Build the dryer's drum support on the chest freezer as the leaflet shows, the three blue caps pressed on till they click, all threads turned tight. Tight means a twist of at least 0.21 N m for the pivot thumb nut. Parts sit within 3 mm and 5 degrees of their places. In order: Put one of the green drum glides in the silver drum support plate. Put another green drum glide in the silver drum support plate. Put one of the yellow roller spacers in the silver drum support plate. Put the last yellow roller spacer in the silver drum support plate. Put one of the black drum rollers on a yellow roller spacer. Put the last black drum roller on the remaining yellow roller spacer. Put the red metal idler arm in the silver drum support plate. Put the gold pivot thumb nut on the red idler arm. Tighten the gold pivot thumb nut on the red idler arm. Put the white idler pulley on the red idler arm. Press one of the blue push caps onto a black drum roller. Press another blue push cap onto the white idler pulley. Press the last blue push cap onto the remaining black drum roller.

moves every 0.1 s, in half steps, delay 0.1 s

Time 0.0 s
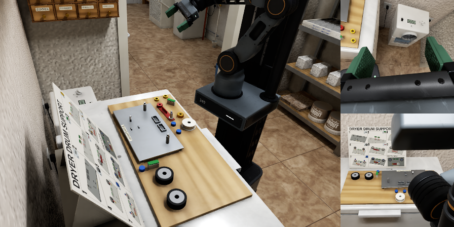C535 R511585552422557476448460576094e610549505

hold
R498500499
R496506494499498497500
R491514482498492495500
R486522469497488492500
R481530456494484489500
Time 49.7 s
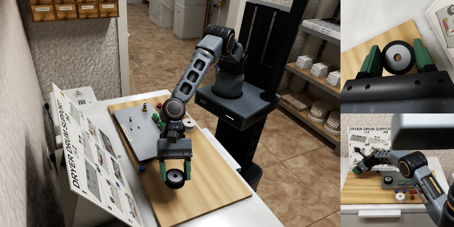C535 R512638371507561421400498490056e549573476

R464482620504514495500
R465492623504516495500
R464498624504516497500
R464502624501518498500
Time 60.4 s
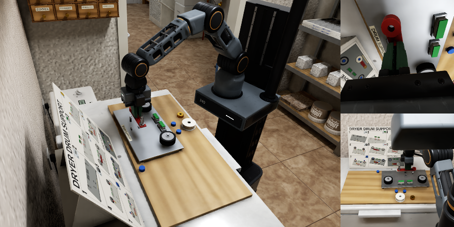C535 R477641446500600500590500543003e540564496

hold
R500498500
hold
R500500500
R500506500
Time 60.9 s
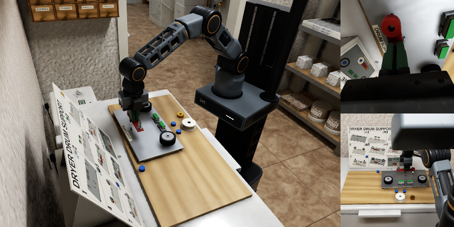C535 R476643444500600500590500543003e538566494

R500512500
R500514500
R500512500
hold
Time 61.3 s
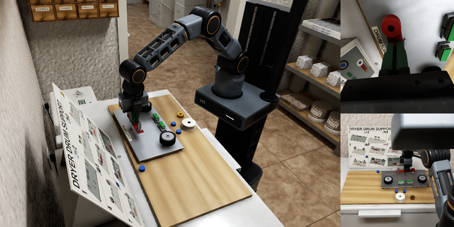C535 R476645444499600500590500543003e538566494

hold
hold
R500512500
R500524500
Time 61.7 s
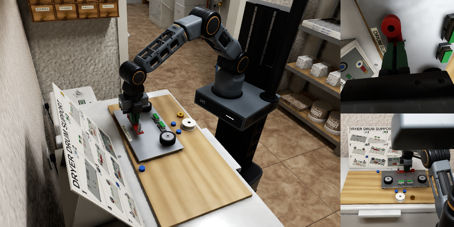C535 R476646444499600500590500543003e537567494

R500526500
R500520500500500500512
R500512500
hold
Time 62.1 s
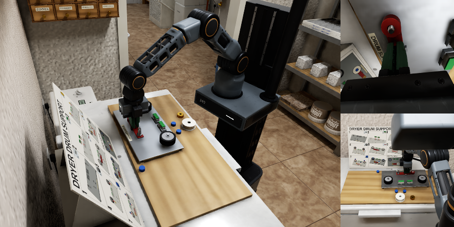C535 R476651444500600500590500543003e536568493

hold
hold
hold
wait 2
R504478502499498502500
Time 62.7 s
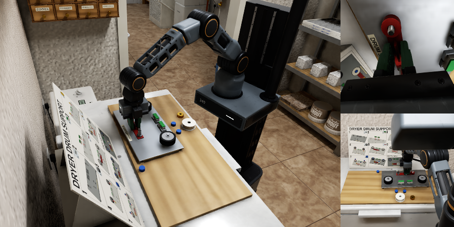C535 R476652444500600500590500543015e536569493

R511458505498496504526
R538450522498486504500
R568460539499476502500
R593470555500466500500
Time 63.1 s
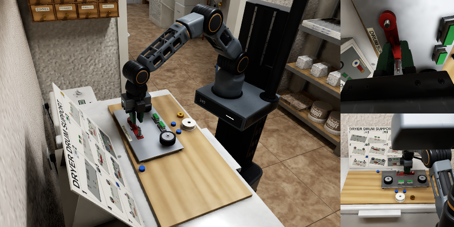C535 R479645446498600499588502547020e541563496

R608484562500460500500
R613496566500458500500
R612502564502458501500
R601508558503462499500
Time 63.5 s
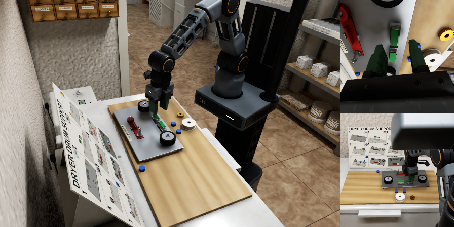C535 R501641459497600498572504569041e557548508

R584512551501468498500
R561518535502478496500
R540522523504486495500
R519516511
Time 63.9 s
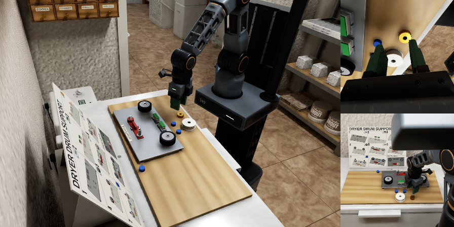C535 R519644469498600498554503584041e568543516

hold
hold
hold
R500514500
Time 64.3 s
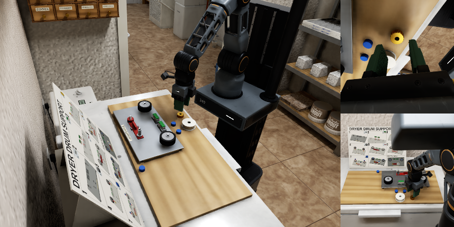C535 R522646471499600500552501586041e569543516

R500528500
R500540500
R500544500
R500536500
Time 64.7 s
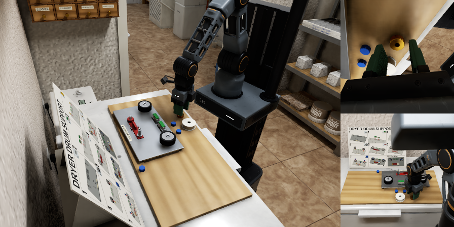C535 R522652470499600500552501586041e566544514

R500524500
R500512500
R500504500
hold
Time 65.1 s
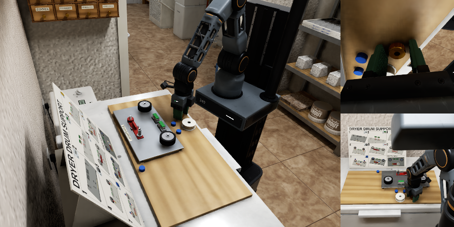C535 R522657470499600500552501586041e563545511

R500500500500500500475
hold
hold
hold
hold
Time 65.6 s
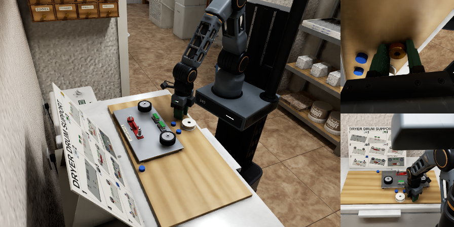C535 R522657470499600500552501586028e563545511

hold
hold
hold
R498480499499498502500
R495460497498494504500
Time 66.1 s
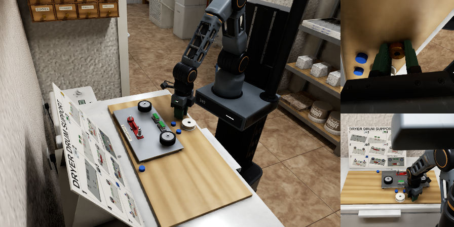C535 R522657470499600500551501586026e563545511

R479440492495484506500
R460434486495476506500
R431444477497466505500
R406460469501456503500
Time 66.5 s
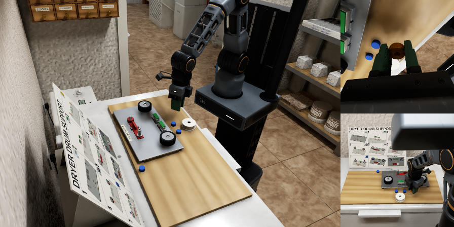C535 R516644468495600496539505592026e567543516

R393478465505450498500
R390490466506448496500
R391500464505448498500
R394506466503452499500
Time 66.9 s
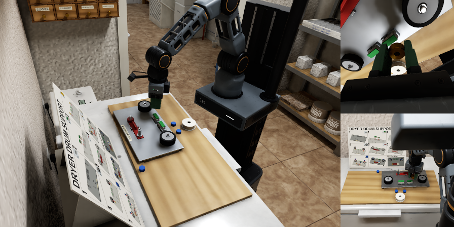C535 R493640461498600498503502600026e555549508

R406510469502460501500
R423514475500470500500
R447520482500480500500
R469524490500488500500
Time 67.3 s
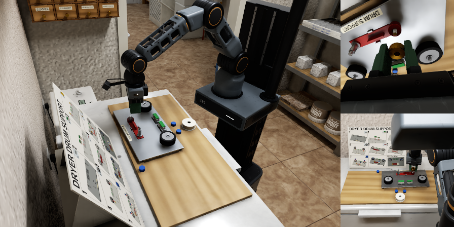C535 R474642455499600500476500597026e540560501

R486516496
hold
hold
hold
R500506500
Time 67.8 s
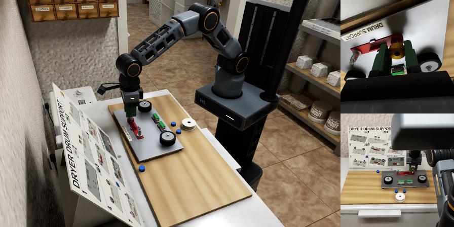C535 R471645454499600500472500596026e537564499

R502512501501500498500
R502514501
R500512500
R500508500
